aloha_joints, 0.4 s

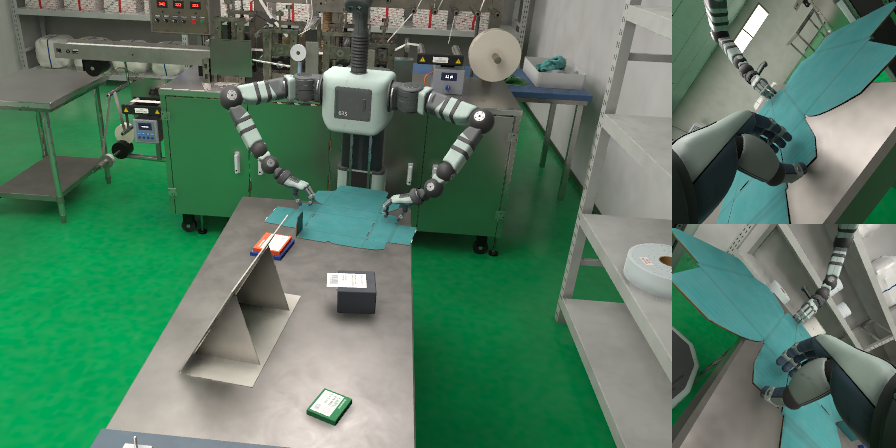R joints 89 58 32 119 -4 -13 -136, 283 -134 819, 0 29 -96, 1 96 29, 33, tips 13 15 104, 18 61 105, 3 61 105, -10 61 102. L joints 83 73 47 111 15 -29 -148, 290 214 819, 0 -30 -95, 2 95 -30, 33, tips 12 -15 104, 18 -61 105, 3 -61 105, -10 -62 102. Torso joints 786. Base. Camera 2410 544 1814, -87 -23 -44, -27 96 3
[1.441, 1.279, 0.813, 1.942, 0.254, -0.507, -2.580, 0.41, 0.012, -0.015, 0.104, 0.018, -0.061, 0.105, 0.003, -0.061, 0.105, -0.010, -0.062, 0.102, 1.545, 1.010, 0.553, 2.078, -0.071, -0.232, -2.371, 0.41, 0.013, 0.015, 0.104, 0.018, 0.061, 0.105, 0.003, 0.061, 0.105, -0.010, 0.061, 0.102, 0.786, 0.000, 0.000, 0.000]

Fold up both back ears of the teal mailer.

[1.482, 1.279, 0.817, 2.021, 0.294, -0.409, -2.540, 0.30, 0.013, -0.019, 0.105, 0.018, -0.062, 0.105, 0.004, -0.061, 0.105, -0.010, -0.062, 0.102, 1.586, 0.976, 0.560, 2.138, -0.030, -0.140, -2.328, 0.30, 0.012, 0.019, 0.105, 0.018, 0.061, 0.105, 0.003, 0.061, 0.105, -0.010, 0.061, 0.102, 0.785, 0.000, 0.000, 0.000]
